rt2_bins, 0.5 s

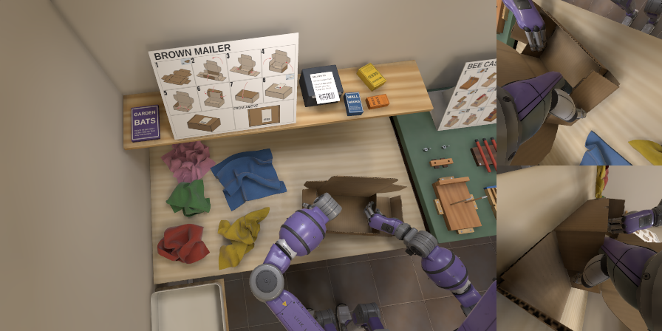R 526 -102 27, 77 -12 -63, 15 99 1, 0, tips 15 39 124, 21 53 125, 4 53 125, -13 51 122. L 564 164 88, 39 47 -79, 13 82 55, 0, tips 15 -38 125, 21 -52 125, 4 -53 125, -13 -53 122. Base. Camera 376 407 1216, 32 -3 -95, -13 -99 -1

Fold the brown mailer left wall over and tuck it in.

0 128 128 128 128 128 128 255 128 128 128 128 128 128 128 128 128 128 128 128 130 138 134 106 132 128 227 128 137 129 128 121 128 128 121 129 128 120 128 128 128 128
